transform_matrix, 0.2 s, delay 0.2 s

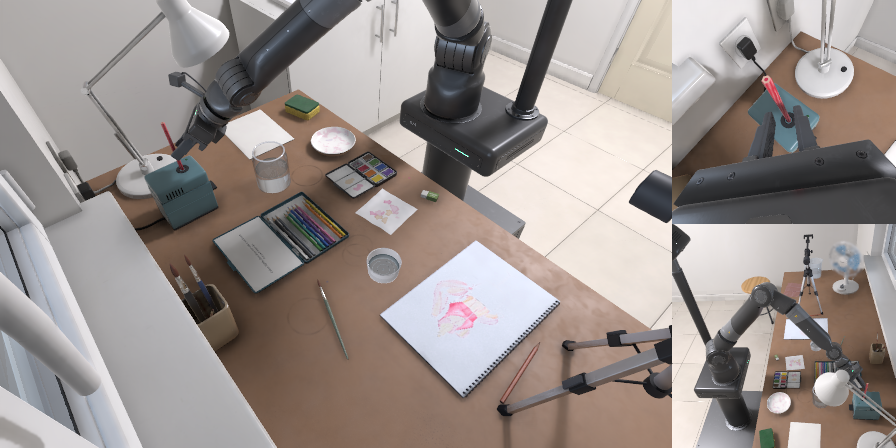R 773 -173 182, 57 -45 -69, -62 -79 0, 28. Camera 962 636 754, -40 -53 -74, -78 63 -3
matrix: 0.542 -0.617 0.571 0.773 -0.423 -0.787 -0.449 -0.173 0.726 0.002 -0.687 0.182; gripper: 0.028

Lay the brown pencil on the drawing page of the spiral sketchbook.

matrix: 0.563 -0.593 0.576 0.762 -0.395 -0.805 -0.442 -0.156 0.726 0.022 -0.687 0.186
